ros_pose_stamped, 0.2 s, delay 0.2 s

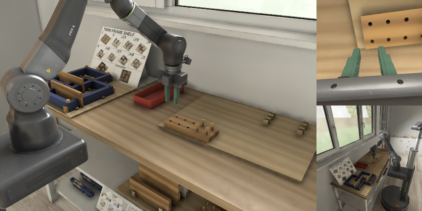R 538 -195 125, 0 1 -100, 0 -100 -1, 30. Base. Camera -284 -813 609, 69 58 -44, 64 -77 0
pose: {position: {x: 0.5381, y: -0.1951, z: 0.1248}, orientation: {x: -1.000, y: 0.000, z: 0.000, w: 0.006}}
gripper: {position: 0.0304}
base: {forward: 0.0000, left: 0.0000, turn_left: 0.000}

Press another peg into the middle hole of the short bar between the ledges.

pose: {position: {x: 0.5303, y: -0.2920, z: 0.1175}, orientation: {x: -1.000, y: 0.000, z: 0.000, w: 0.003}}
base: {forward: 0.0000, left: -0.0001, turn_left: -0.001}
